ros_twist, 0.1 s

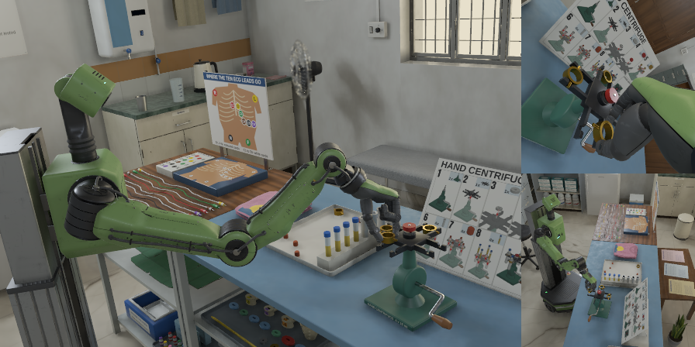R 728 -284 224, 9 -38 -92, 97 25 -1, 16, tips 14 26 124, 15 68 125, 6 45 62, -10 43 56. Base. Camera 320 -1337 791, 12 94 -33, 98 -16 -10

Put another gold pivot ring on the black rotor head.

twist: {linear: {x: 0.006, y: -0.006, z: -0.056}, angular: {x: 0.00, y: 0.00, z: 0.00}}
gripper: {position: 0.001}
thumb: {thumb_x: 0.000, thumb_y: 0.000, thumb_z: 0.000}
index: {index_x: 0.000, index_y: 0.000, index_z: 0.000}
middle: {middle_x: 0.000, middle_y: 0.000, middle_z: 0.000}
ring: {ring_x: 0.000, ring_y: 0.000, ring_z: 0.000}
cmd_vel: {linear: {x: 0.000, y: 0.000}, angular: {z: 0.00}}
